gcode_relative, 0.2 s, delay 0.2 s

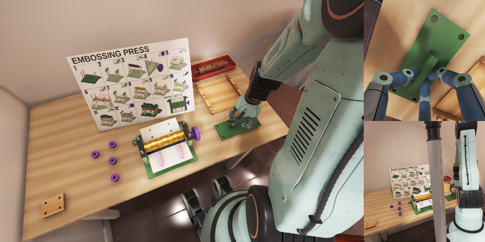R 273 -166 43, 0 0 -100, 100 0 0, 15, tips 0 -18 146, 11 8 145, -12 8 144. Base. Head -22 60. Camera 39 185 642, 46 -19 -87, -37 -93 0

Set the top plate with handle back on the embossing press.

G91 G1 X0.0 Y-0.1 Z16.2 A0.0 B0.0 C0.0 S0.5
